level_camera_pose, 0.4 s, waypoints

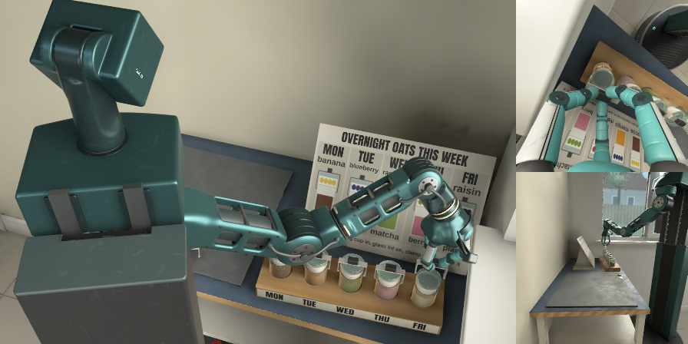R 358 1032 781, -1 100 0, -97 -1 26, 14, tips 0 -15 152, 14 8 153, -13 8 152. Base. Camera 2012, -2 70 72, 100 2 0
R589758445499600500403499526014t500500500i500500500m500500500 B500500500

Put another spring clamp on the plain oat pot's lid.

R590759445500600500403500526000t500502499i494496497m506496497
